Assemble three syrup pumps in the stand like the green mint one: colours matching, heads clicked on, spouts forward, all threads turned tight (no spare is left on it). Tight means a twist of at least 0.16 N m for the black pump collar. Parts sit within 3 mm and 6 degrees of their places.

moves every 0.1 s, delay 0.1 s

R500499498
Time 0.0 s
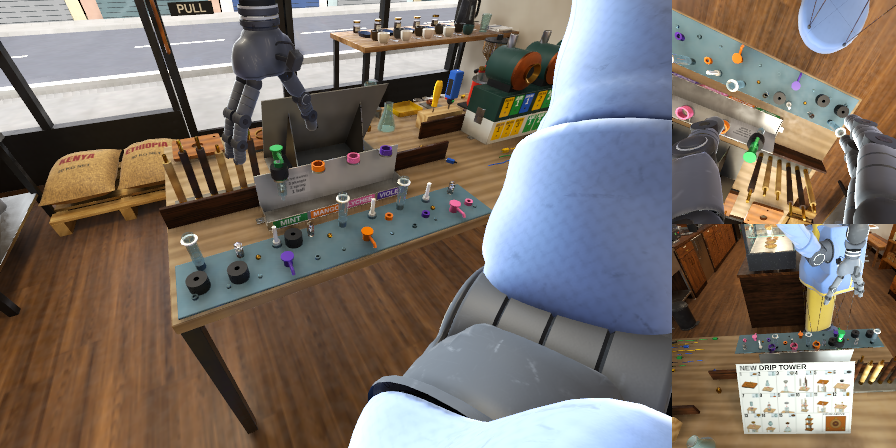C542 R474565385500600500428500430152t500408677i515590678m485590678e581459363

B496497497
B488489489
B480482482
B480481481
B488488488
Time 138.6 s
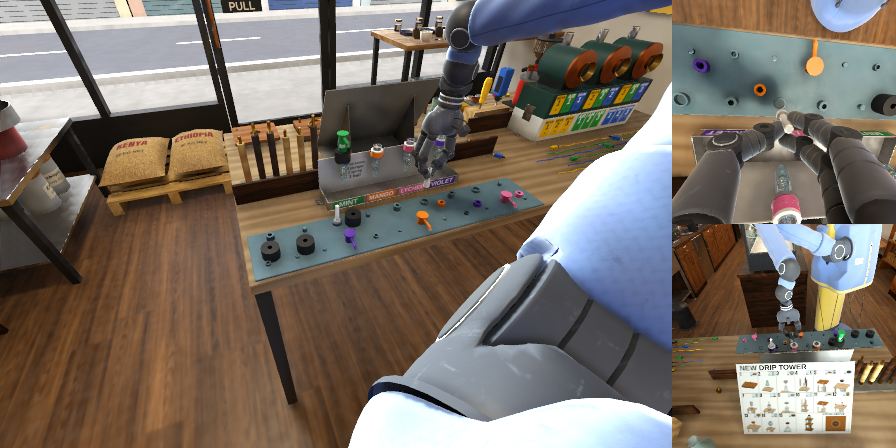C542 R570612436491599494406490468000t500490676i515513679m485504675e631489351

R488452528499500501500
R487456533499500501500
R485463534
R486471532499500500500
R488482526
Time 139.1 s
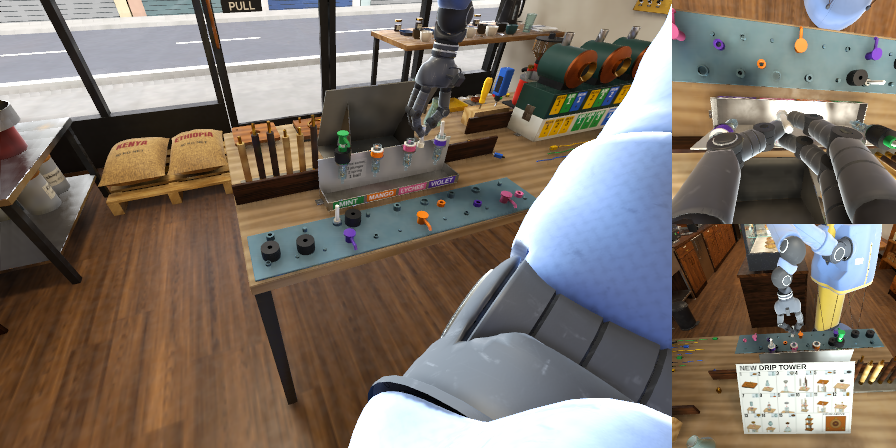C542 R564589451490599492406488468000t500490676i515513679m485504675e616477357

R491492521
R495501513
R498505506
R500506500
hold
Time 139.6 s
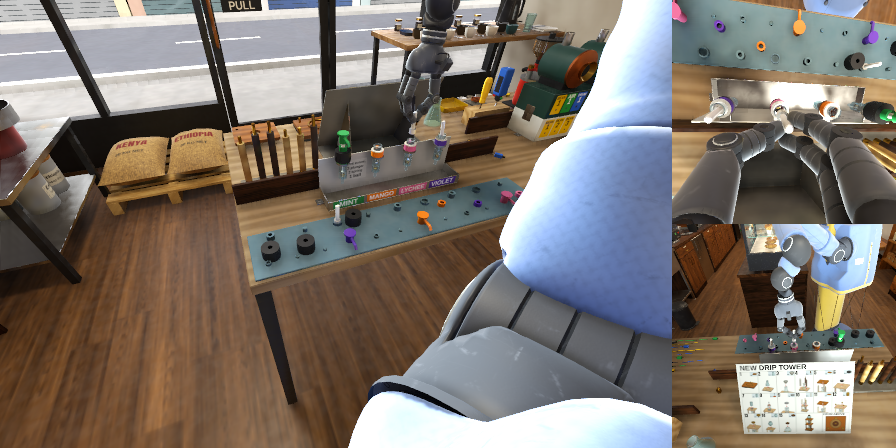C542 R560586461490599490406488468000t500490676i515513679m485504675e605476364

hold
R499498498
hold
hold
Rt500511495
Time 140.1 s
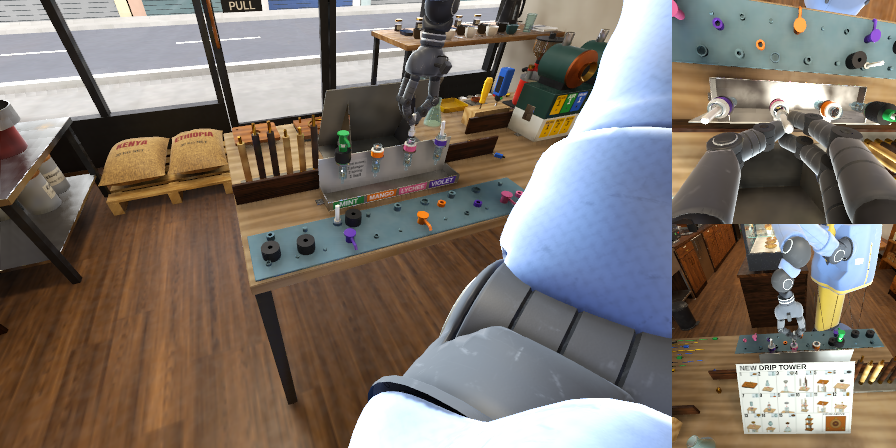C542 R560587461490599491406488468000t500490676i515513679m485504675e606476364

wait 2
R501503498499500501500
R502507498
R502509498499500501500
R501506498
R500504498
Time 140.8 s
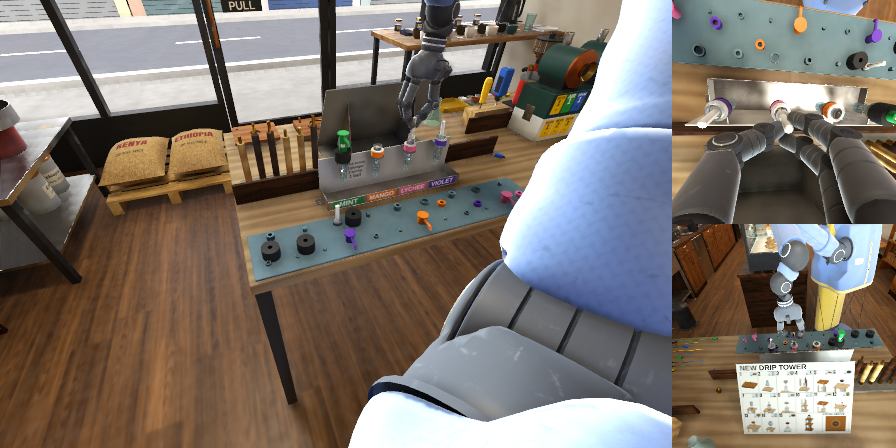C542 R560590461489599490406486468000t500490676i515513679m485504675e606478365

R500503498
hold
R500501499
Ri500484493
hold
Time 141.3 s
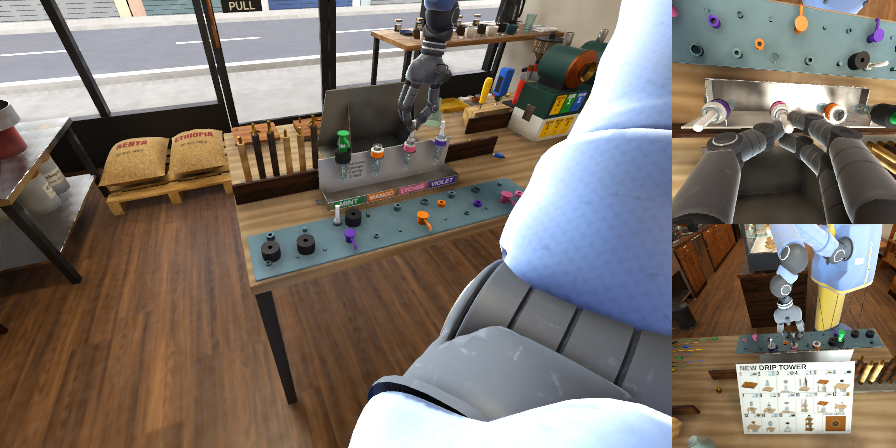C542 R560592461489599489406486468000t500490676i515513679m485504675e607479366

R500500498
hold
R500501498
R500505498
R500510498
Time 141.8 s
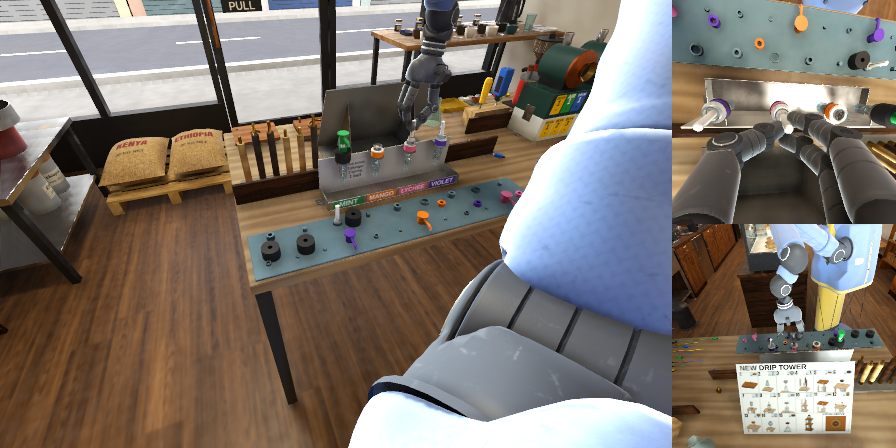C542 R560592461489599489406486468000t500490676i515513678m485504675e607479366

R500514498
R500515499
R500516499
R500514498t500510496i500485494
R500510498
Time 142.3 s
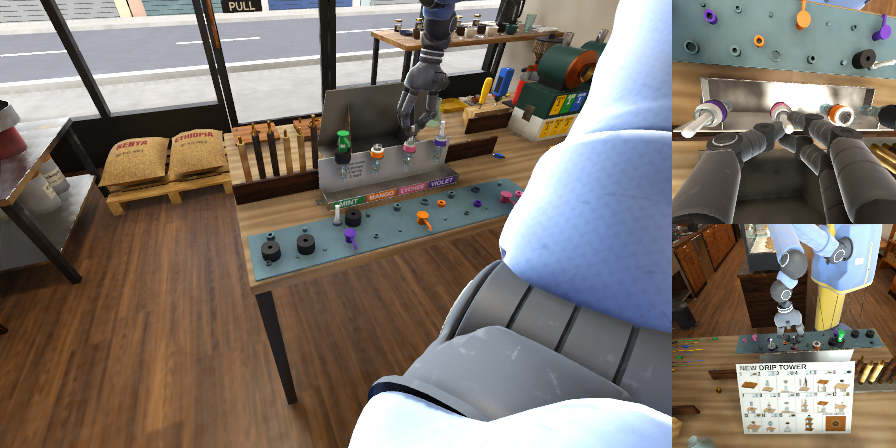C542 R560597462489599489406486468000t500491676i515513678m485504675e608482367

R500504498t500511495i500486495
hold
hold
R500501498t500505498i500492498m500499500
R500499498t500499500i500499500m500499500
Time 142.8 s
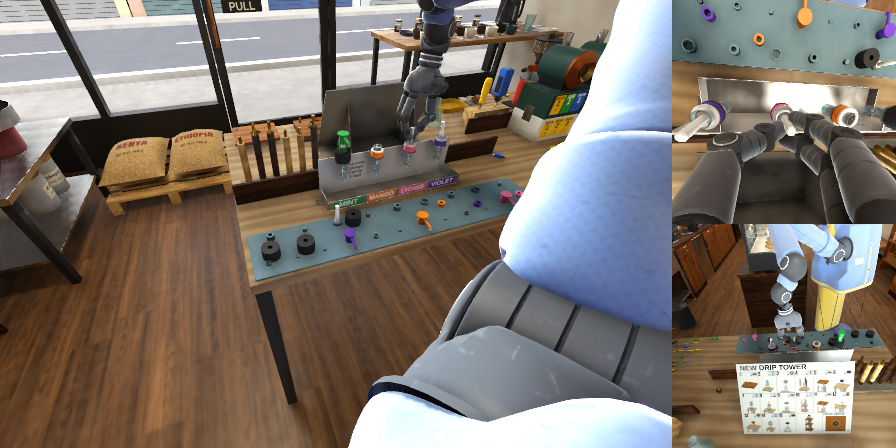C542 R560598462489599489406486468000t500492675i515514679m485504675e608483368

Rt500498500i500501500m500501500
Rt500497500i500502500m500503500
Rt500497500i500503499m500505500
Rt500491500i500507499m500510501
Rt500491501m500511502
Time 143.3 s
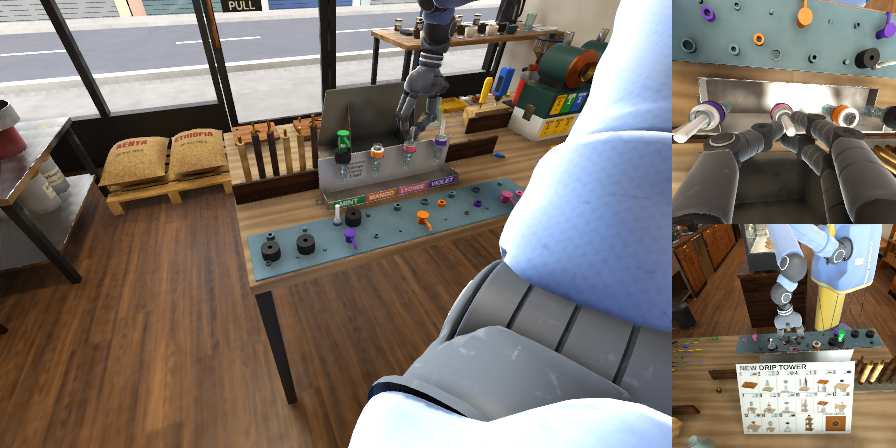C542 R560599461489599489406486468001t500488675i515517679m485507675e608483367

Rt500493501i500502499m500510502
hold
Rt500498501m500504501
R500496498i500499500
R500489498
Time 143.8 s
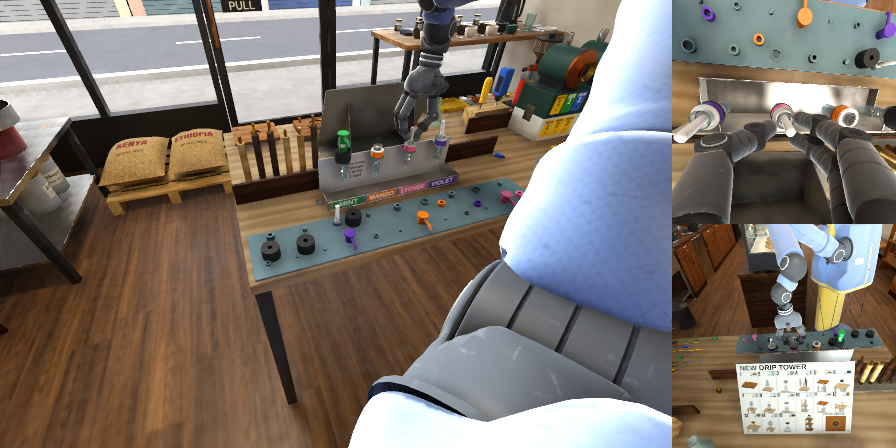C542 R560599461489599489406486468019t500479676i515521678m485519677e609483367

R500480498
R500475496
R498476491
R492480480500498500500
R483485469500496500500
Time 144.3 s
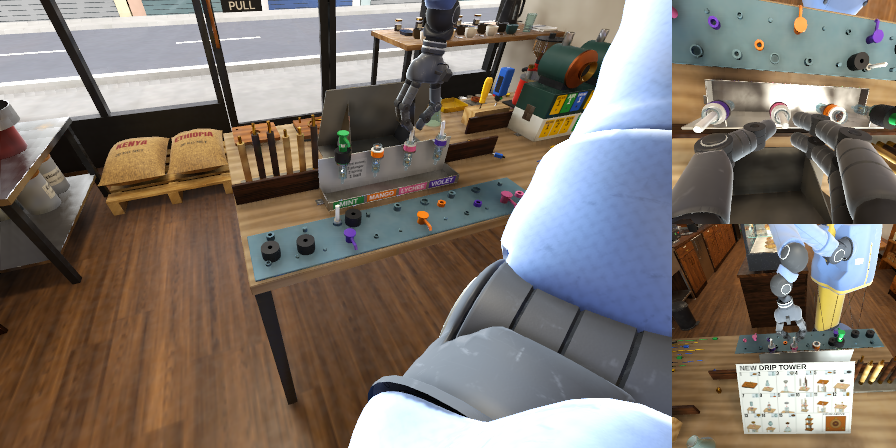C542 R560590460489599490406486468020t500478677i515521678m485520678e608479364

R472491461501494500500
R464496456501493499500
R459501455500491499500e502496495
R456505455500490500500e499498499
R456509457500489500500
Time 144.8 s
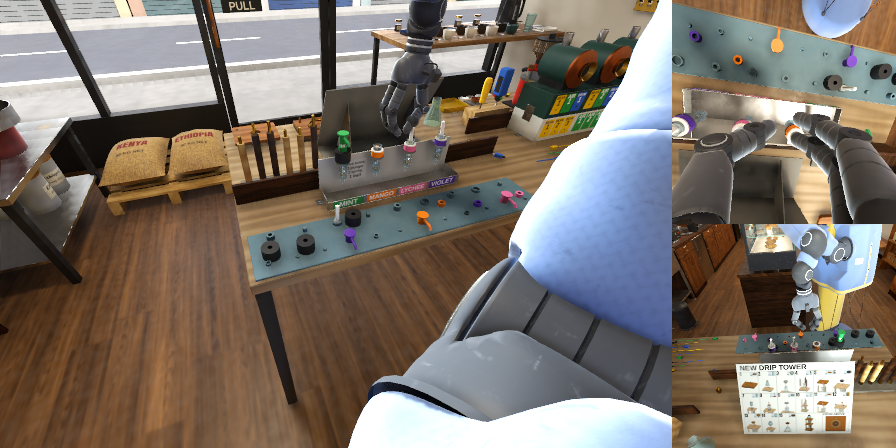C542 R545587441491599490410488458020t500478677i515521678m485520678e613475357

R456512458501489500500
R455516460501489501500
R455519462500489501500
R456523465500489501500
R457527468501490501500
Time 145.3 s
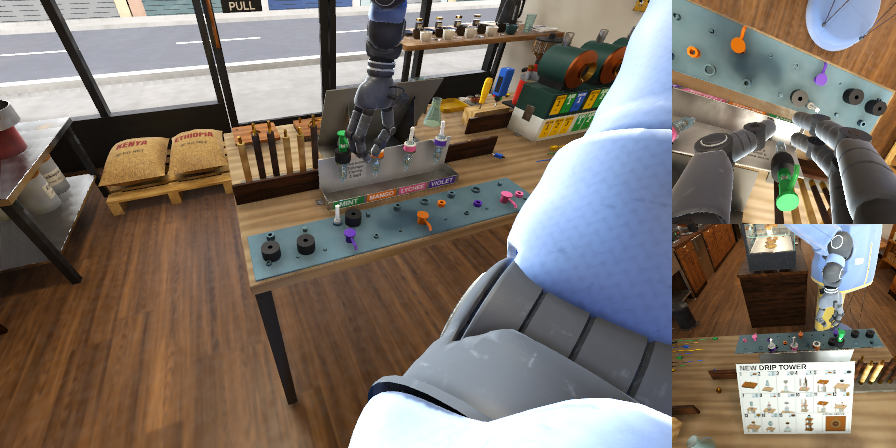C542 R523594421494599491420490441020t500478677i515521678m485520678e609475360

R461532474501492501500
R468535482500494501500
R478534491
R486529498
R494521501
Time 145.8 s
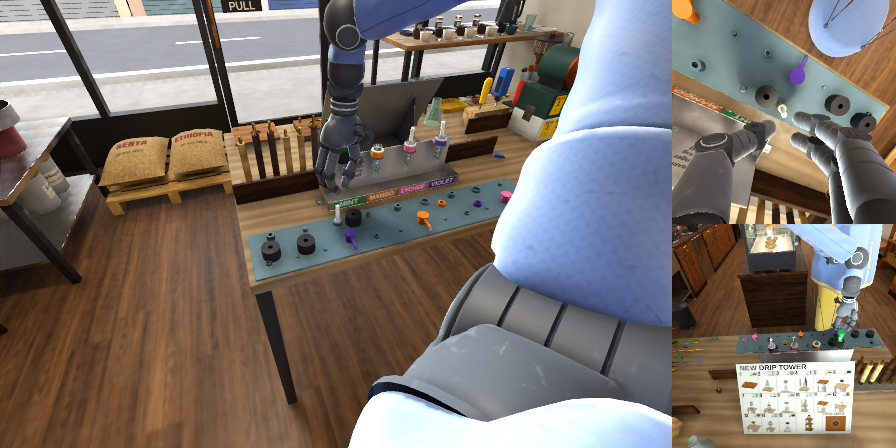C542 R505611410496600491428491431020t500478677i515521678m485520678e598478370

R498514500
R500506499
hold
hold
hold
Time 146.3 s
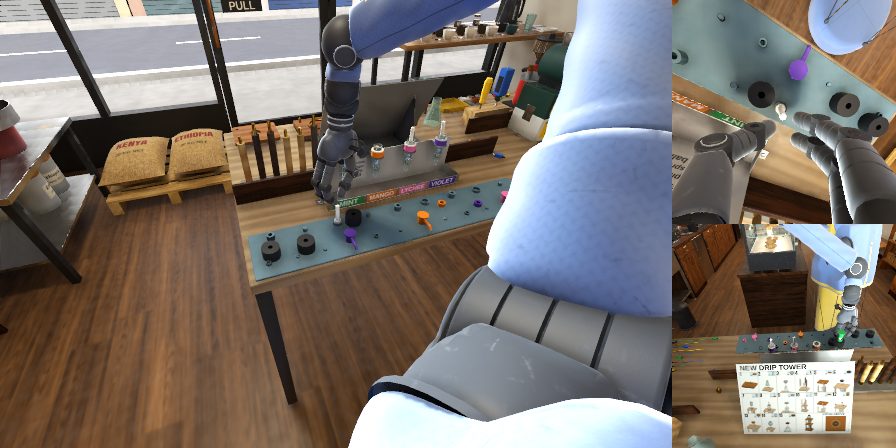C542 R503618410495599491428490431020t500478677i515521678m485520678e596482374

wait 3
R500506498
R500514498
R500519498
R500519498
R501515498
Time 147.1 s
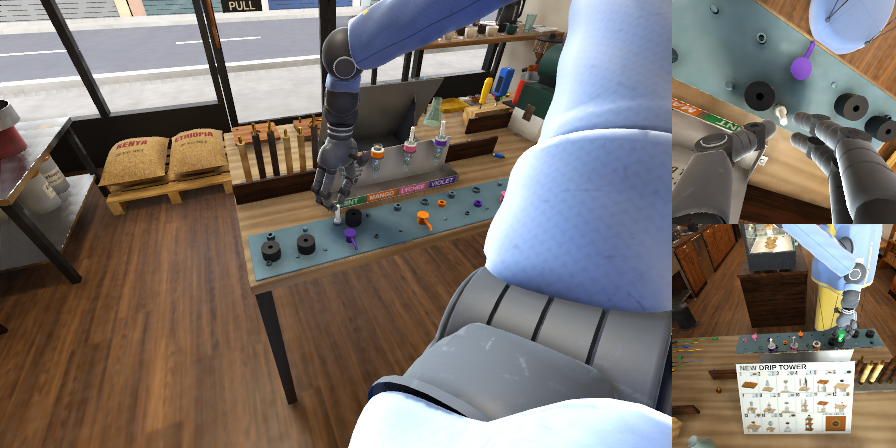C542 R503625410495599491428490431020t500478677i515521678m485520678e595484376

R500510498
R500504499
hold
hold
hold
Rt500506499i500495500m500496500
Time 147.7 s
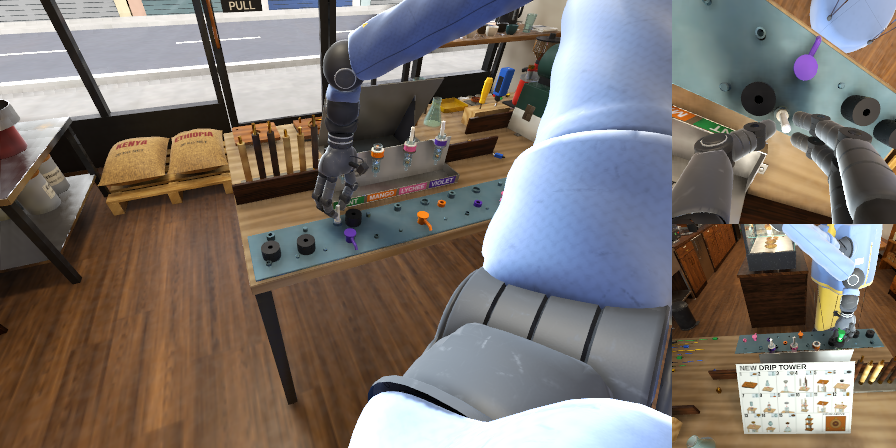C542 R503629410495599491428490431020t500478677i515521678m485520678e595487378

hold
Rt500505500i500495500m500496500
Rt500504500i500495500m500496500
Rt500504500i500495500m500496500
Rt500505500i500495500m500496500
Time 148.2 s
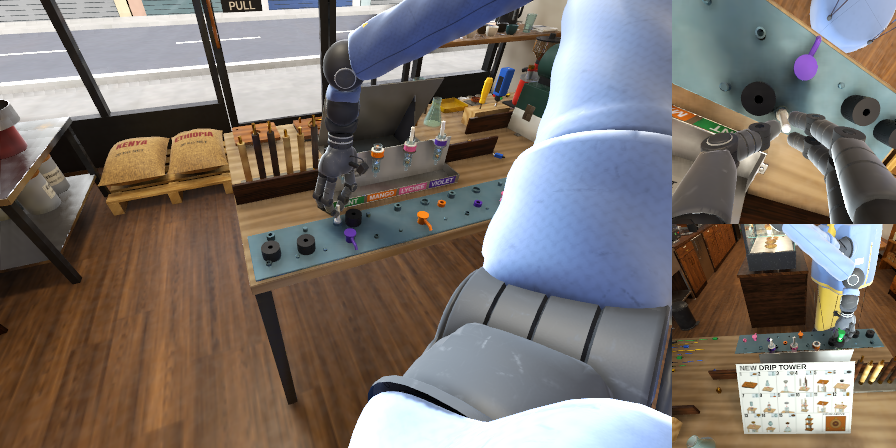C542 R503629410495599491428490431007t500485676i515514678m485515678e595487378

Rt500499500i500499500m500496500
Rt500499500m500496501
Rm500496501
Rt500501500i500498500m500500499
Rt500506498i500495498m500497498
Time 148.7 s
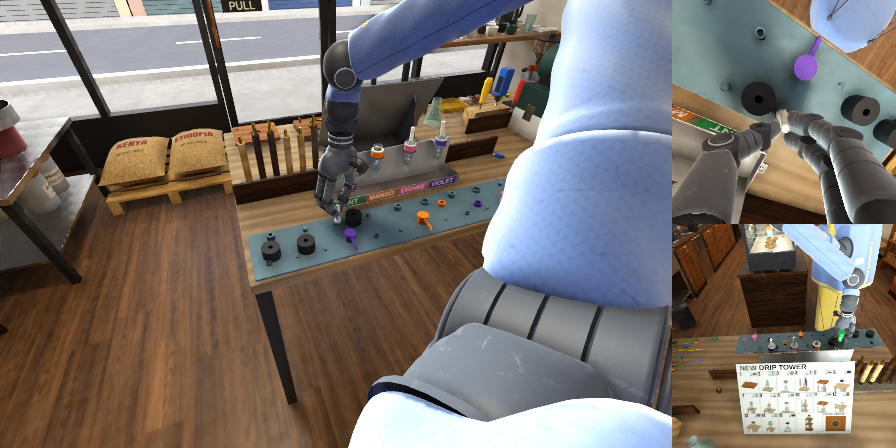C542 R503629410495599491428490431003t500485677i515513678m485509679e595487378

Rt500511495i500491496m500494496
Rt500513494i500489495m500492496
hold
R500494498i500488495m500497499
R500487499t500510496
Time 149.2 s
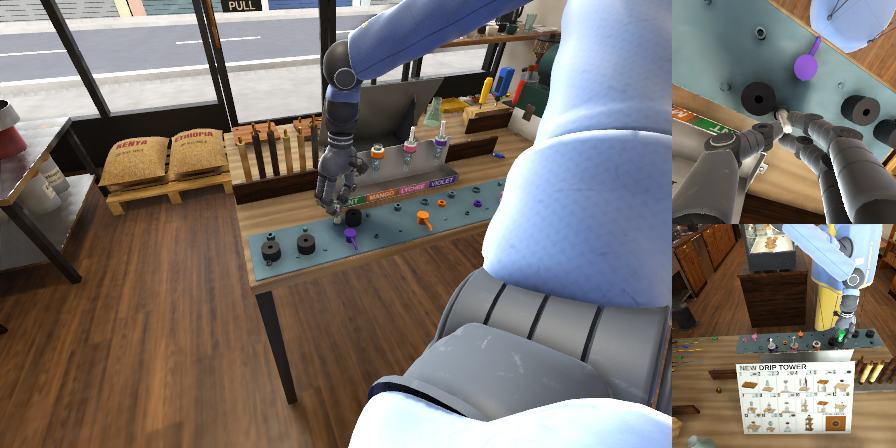C542 R503629410495599491428490431000t500489675i515513678m485503674e595487378

R500475499500501500500
R501464500500502500500e505485487
R504452504500505500500
R507445509500508500500
R512441516499510500500
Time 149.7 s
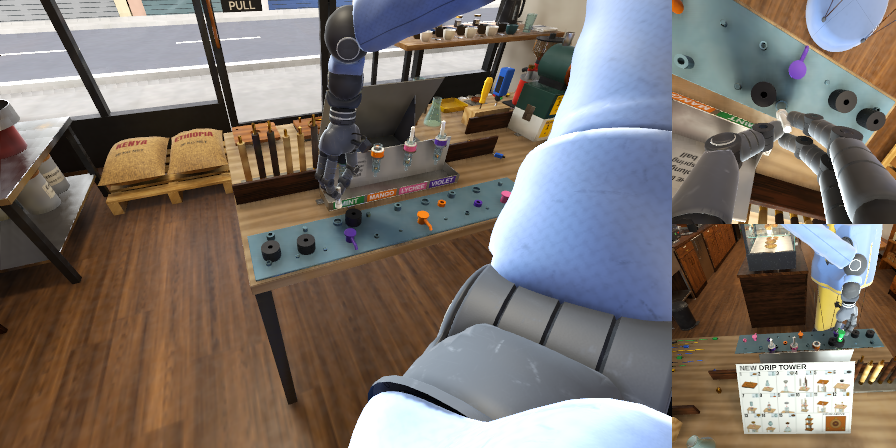C542 R504612411494599491425490435000t500489675i515513678m485503675e598480372

R517442523498511499500
R522448530498512499500
R526454536499513500500
R531463541499513500500
R535472546499512499500
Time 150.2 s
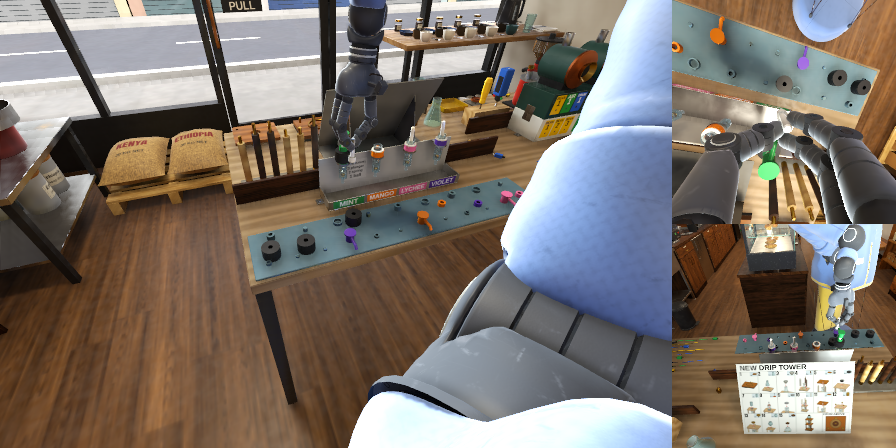C542 R515585426491599490413487453000t500489675i515513678m485503675e604472362

R534482547499511499500
R533492546500510499500
R529504540500507499500
R522513528
R514518517501501499500
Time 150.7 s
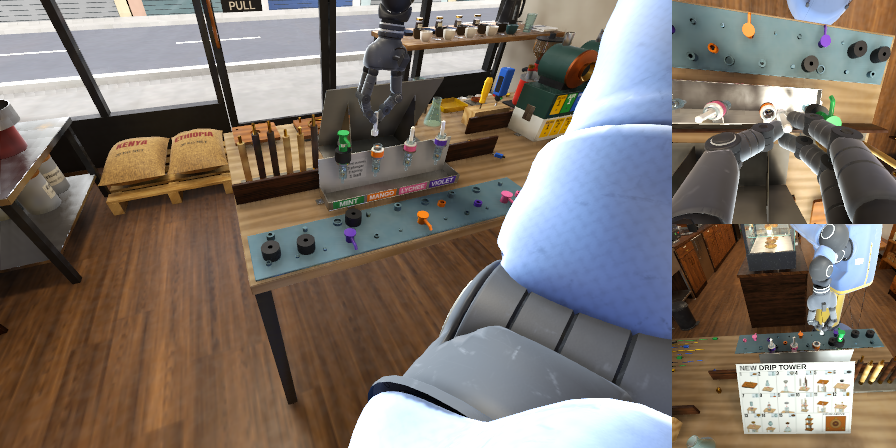C542 R531581449489599490406487468000t500489675i515513678m485503675e601471363

R506515506
R501509500i500487495m500497499
R500503498
hold
hold
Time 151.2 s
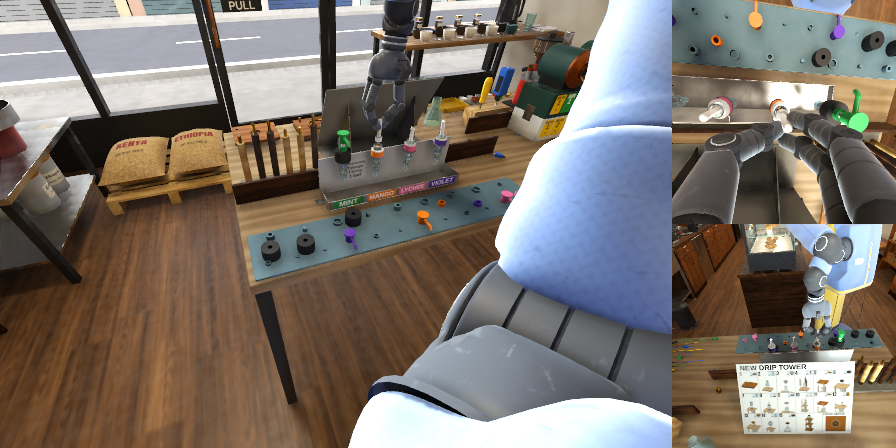C542 R534587452490599491406488468000t500489675i515513678m485503675e601475366

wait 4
R500503498501500501500
R500508498
R500509498
R500506498501500500500
R500504498
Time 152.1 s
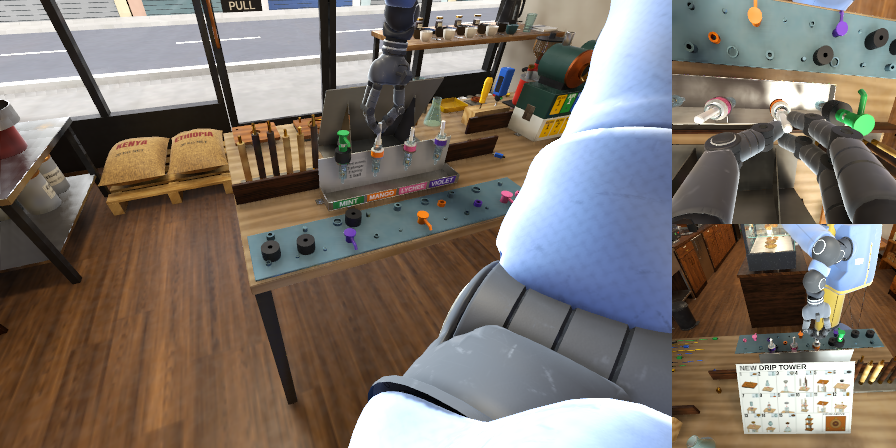C542 R534590452489599491406487468000t500489675i515513678m485503675e602477367

R500503498
hold
Rt500509496i500486494
hold
hold
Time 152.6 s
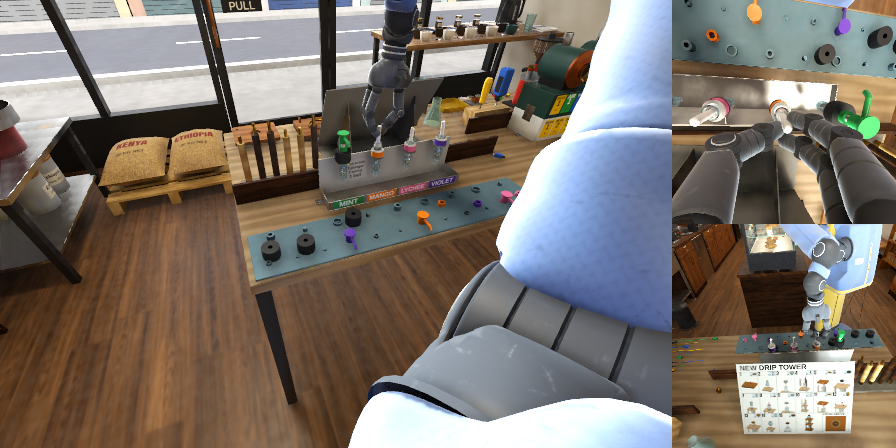C542 R534591452489599492406487468000t500489675i515512678m485503675e603478367

R500506498
R500511498
R500514498
R500515499
R500515499
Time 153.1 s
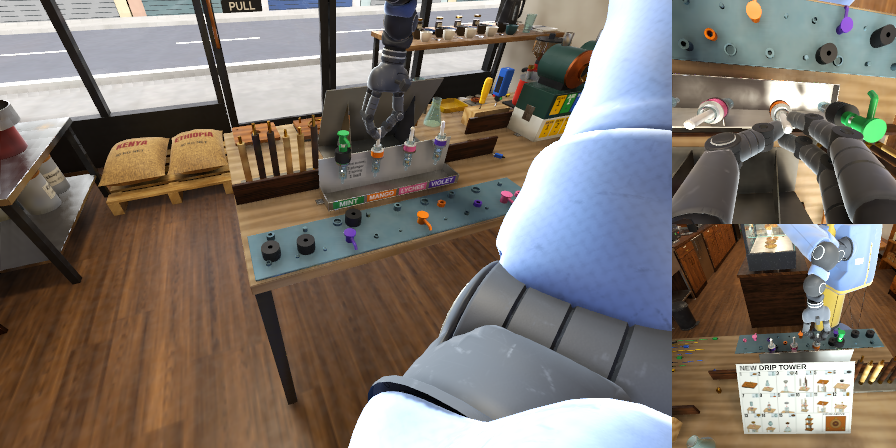C542 R534594452489599492406487468000t500490675i515512678m485503675e604480368

R500514499
R500510498
Rt500510496i500488496
hold
hold
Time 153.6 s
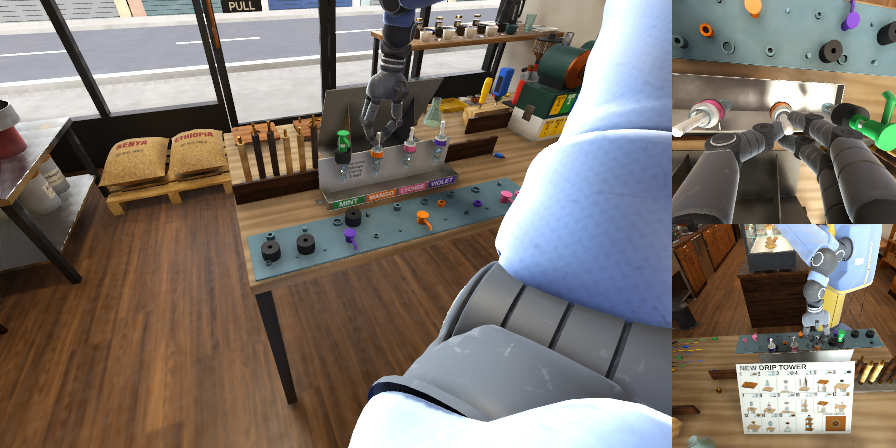C542 R534598453490599492406488468000t500491674i515513678m485503675e604482369

R500502498t500505498i500493498m500499500
R500500498t500499500i500499500m500499500
Rt500498500i500501500m500501500
Rt500497500i500502500m500503500
Rt500496500i500503499m500505500
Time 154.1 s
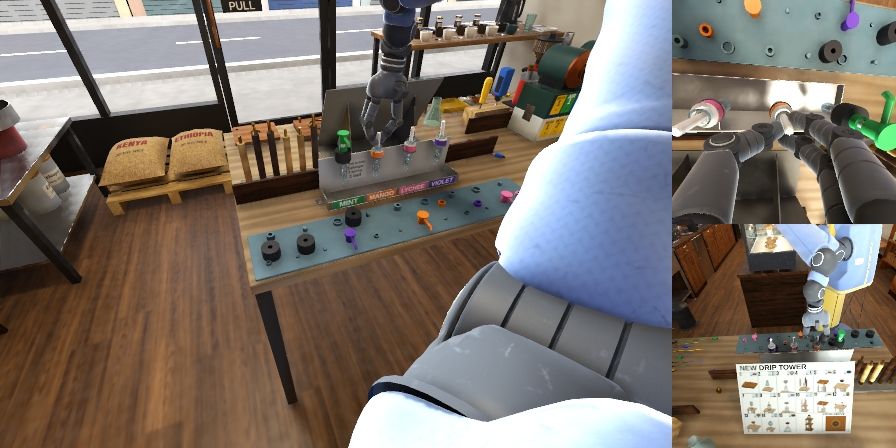C542 R534598452490599492406488468000t500490674i515515679m485503675e604482369

R500499498t500491501i500506499m500512501
Rt500487503i500507499m500512502
Ri500503500m500510502
Rt500496502m500506502
Rm500504501
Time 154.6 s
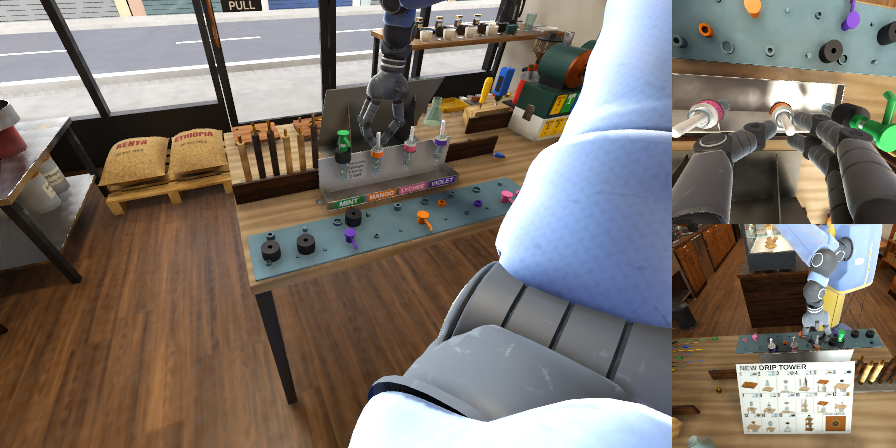C542 R534599452489599492406487468018t500478676i515522678m485516677e605482369

R500498498t500501500i500499500
hold
R500493498t500492499i500508500m500510500
R500484498t500484500i500516500m500517500
R499474497
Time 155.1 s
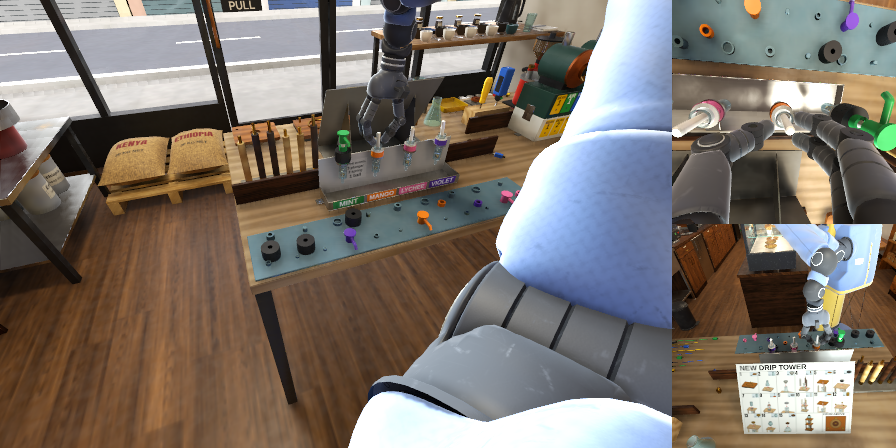C542 R534597452489599492406487468029t500473676i515525678m485525678e605482368

R498467495
R493466489500503500500e494484492
R485471478500506499500
R477481466500510499500
R470490457501513499500
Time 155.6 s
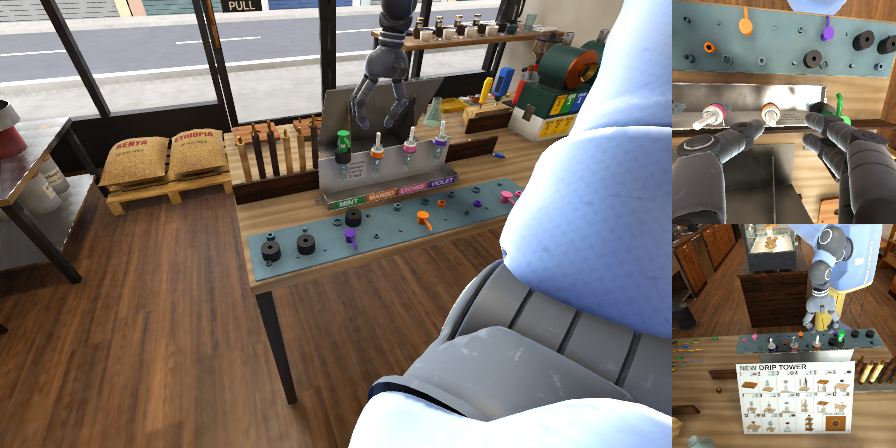C542 R530583446490599493404488473052t500462677i515537678m485537678e604474363

R467499452501516499500
R466506450500518498500
R465512449500520498500
R465515451500520498500
R466519452500521499500
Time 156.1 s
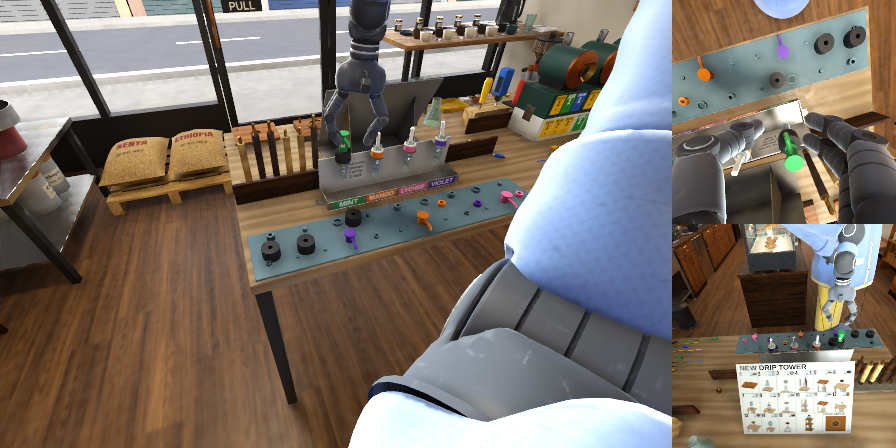C542 R512585422492600499400492504052t500462677i515537678m485537678e609476362

R467522452499521499500
R469525454499520499500
R469529455499520498500
R470532457499519498500
R471536459499518499500
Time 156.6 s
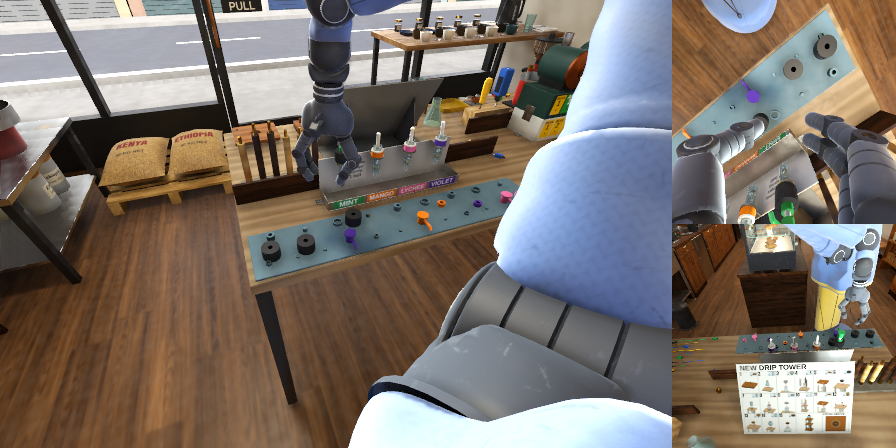C542 R496599399497600502408496540052t500462677i515537678m485537678e600477368

R475539464499515500500
R481540471499511500500
R486539479499507500500
R491535487499504501500
R496527493
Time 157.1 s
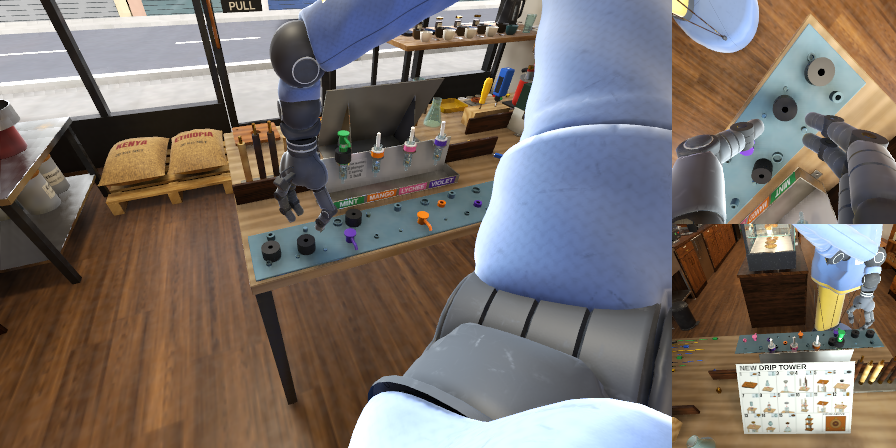C542 R485619384499600502419498558052t500462677i515537678m485537678e582478378

R499518497
R500509498
R500503499
hold
hold
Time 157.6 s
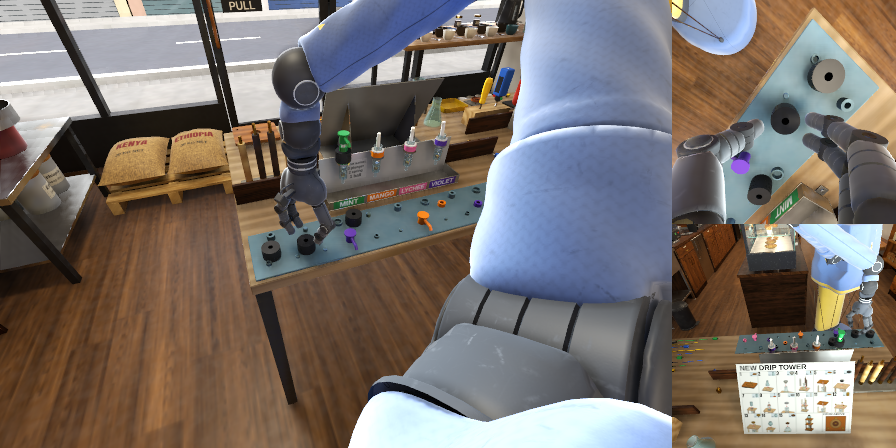C542 R485626383498600501419498559052t500462677i515537678m485537678e579482382

hold
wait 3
R499505498
R499512497
R500517498
R500517499
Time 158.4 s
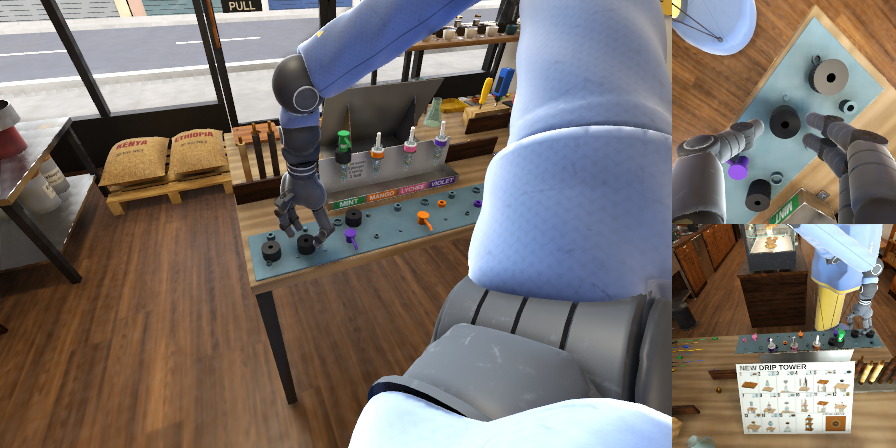C542 R485630383498600501419498559052t500462677i515537678m485537678e578483383

R500514499
R500510498
hold
hold
hold
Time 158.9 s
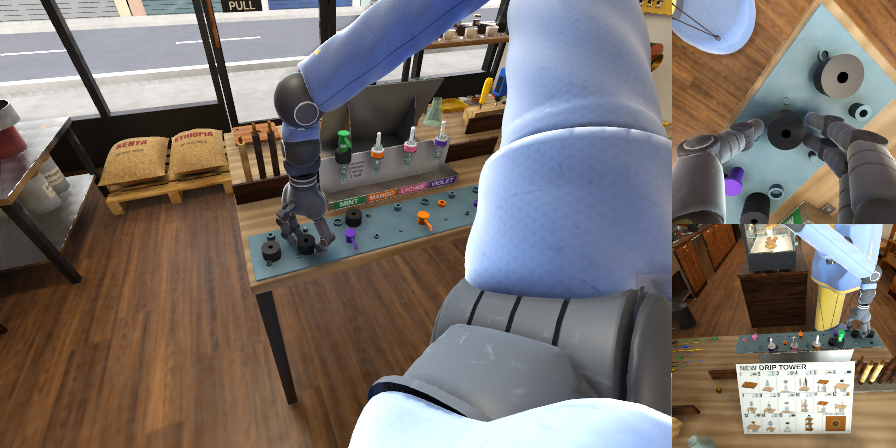C542 R485636383498600501419498559052t500462677i515537678m485537678e575486386

Rt500505500i500495500m500496500
R500499499
Rt500505500i500495500m500496500
Rt500505500i500495500m500496500
Rt500505500i500495500m500496500
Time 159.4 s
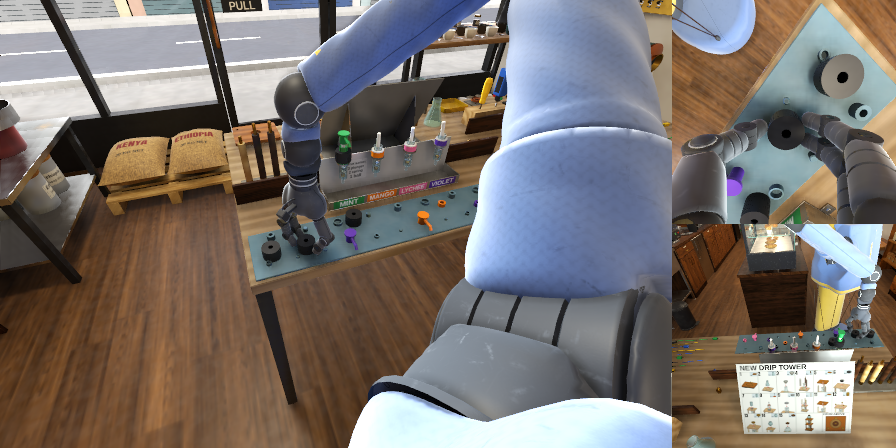C542 R485636383498600501419498559042t500467677i515532678m485533678e575487386

Rt500505500i500495500m500496500
Rt500501500i500499500m500501500
Rt500505498i500497499m500498499
Rt500509497i500494498m500494499
Rt500511496i500491497m500492498
R500494498t500510497
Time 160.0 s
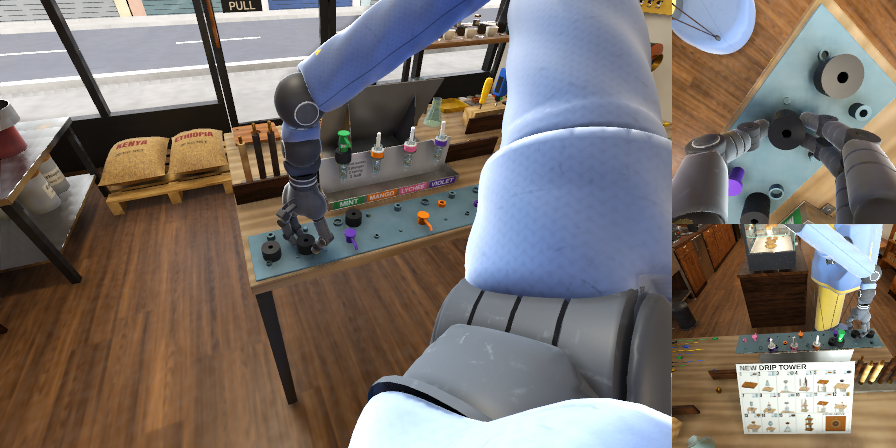C542 R485636383498600501419498559037t500471676i515530678m485530678e575487386

R501487498t500510497i500491498m500492498
R503475498500498500500
R506463498500496500500
R512454503501492500500
R518450510501488499500
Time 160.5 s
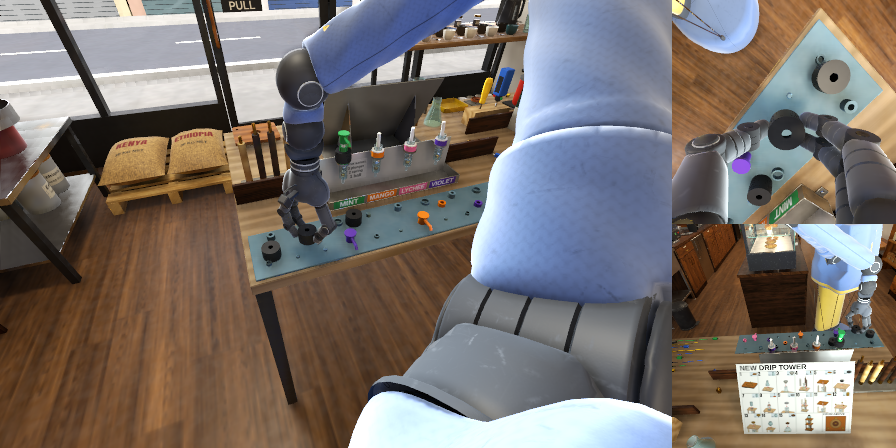C542 R487624383498600501417498556036t500471676i515529678m485530677e581483382

R523449519500485499500
R527451527500483499500
R531455533500481499500
R533459538500479499500
R533464541501479499500
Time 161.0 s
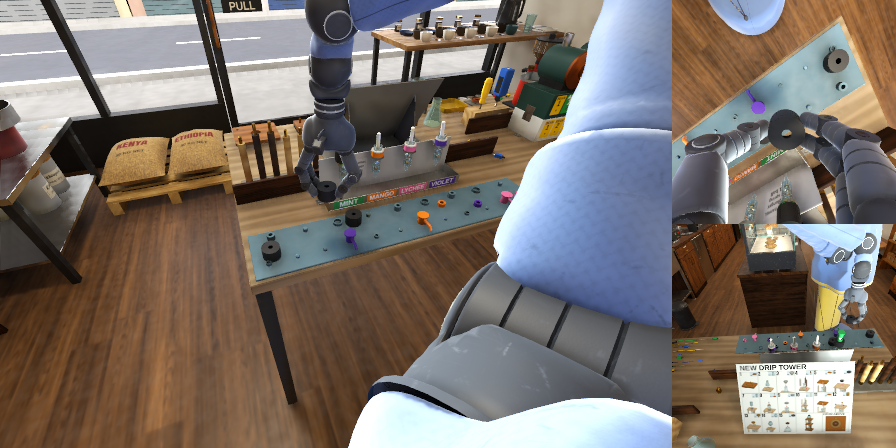C542 R500600396497600500404497529036t500471676i515529678m485530677e601478369

R534468544501479499500
R535471546501479499500
R535475547501479498500
R535478549501480498500
R535481551501481499500
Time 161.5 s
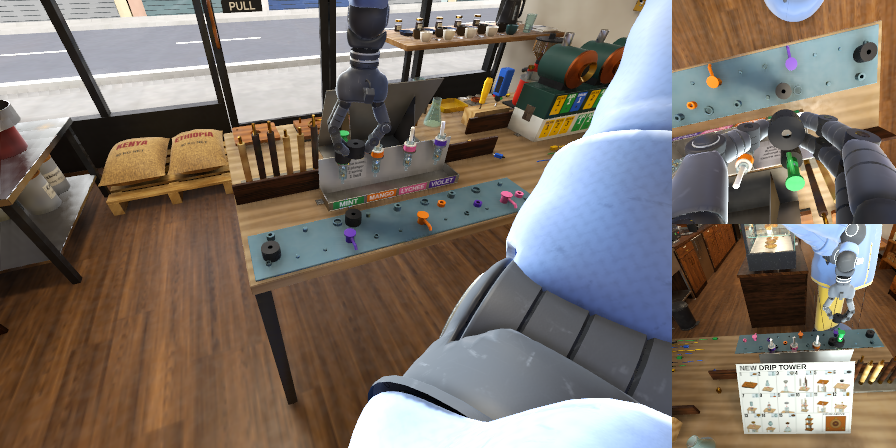C542 R518586419497600499400497491036t500471676i515529678m485530677e610476360

R534485552502483499500
R531491550502487499500
R525497545501491499500
R517504538
R510509527
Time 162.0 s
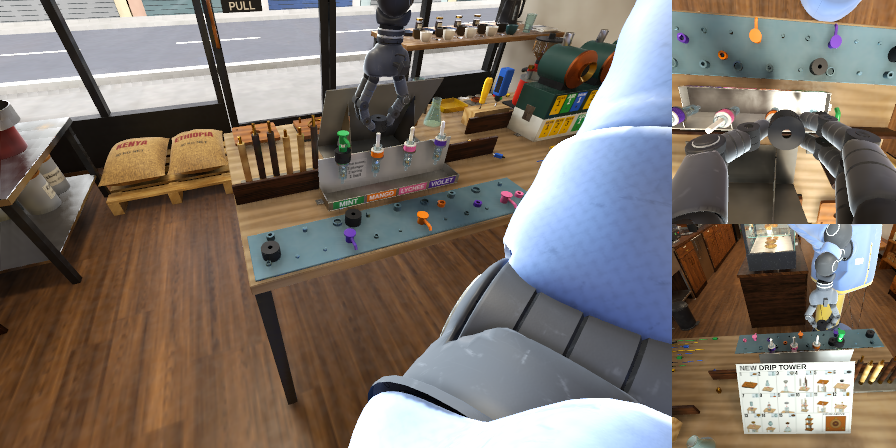C542 R533581444497600498405497468036t500471676i515529678m485530677e606472360

R504511513
R501508504502500499500
R500503499
hold
hold
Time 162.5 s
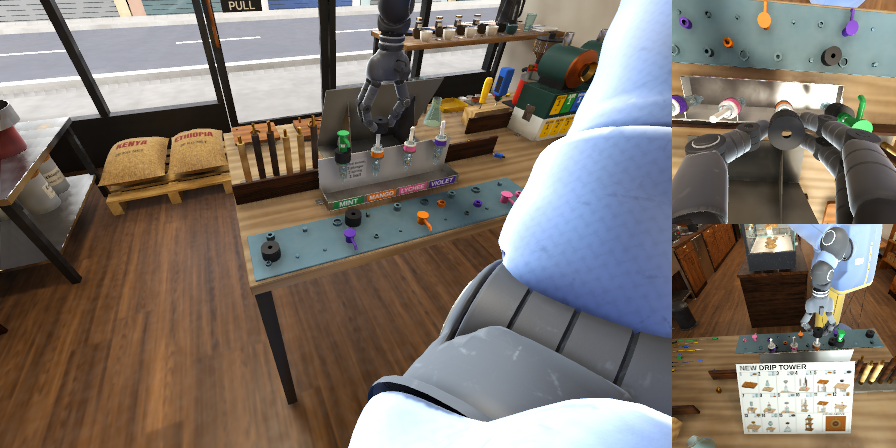C542 R535586450498600499405498467036t500471676i515529678m485530677e603474364

hold
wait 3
R499506498499500501500
R499514498
R499518499
R499515499
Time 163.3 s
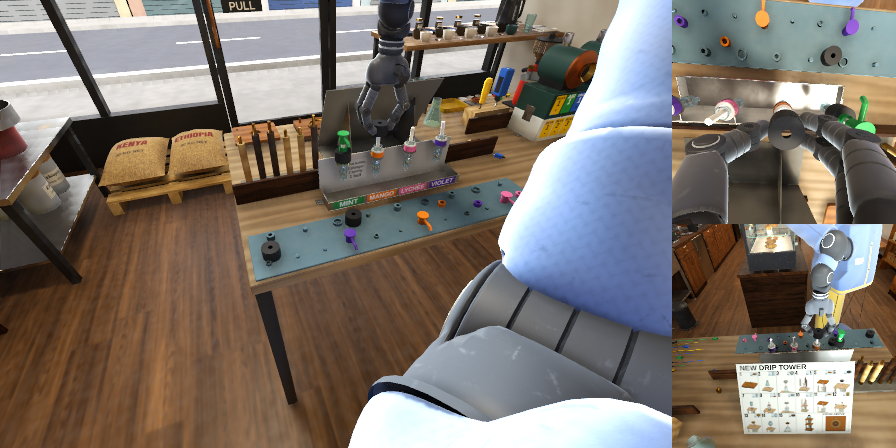C542 R535589450497600499405497468036t500471676i515529678m485530677e604476365

R500509498
R500505498
R500503498
R500503498
R500502498
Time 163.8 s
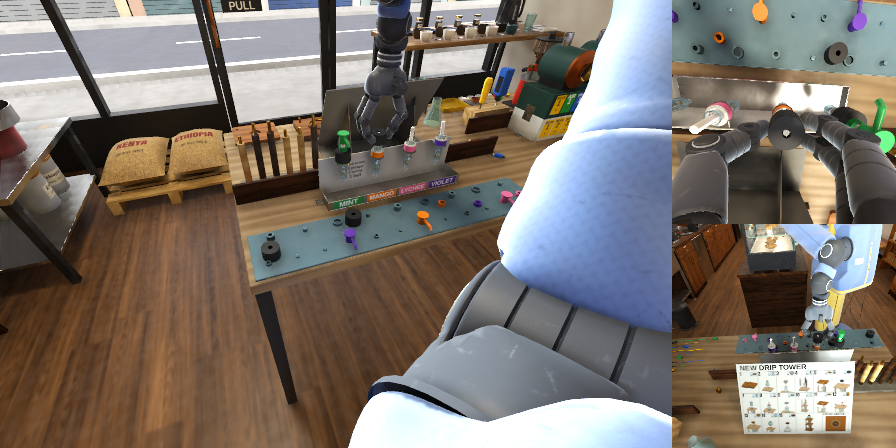C542 R534595450497600499405497468036t500471676i515529678m485530677e604479367

hold
hold
hold
R500499499500479500500
R500500500500458500500
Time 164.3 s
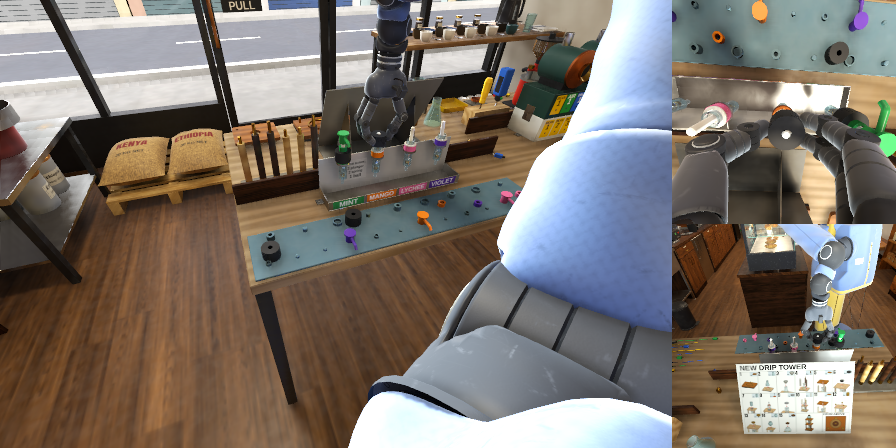C542 R534596450497600499406497465036t500471676i515529678m485530677e605479367

R499500500500449500500
R498500500500449500500e476482499
R499500500501448500500
R499500500501447500500
R499501499501446500500
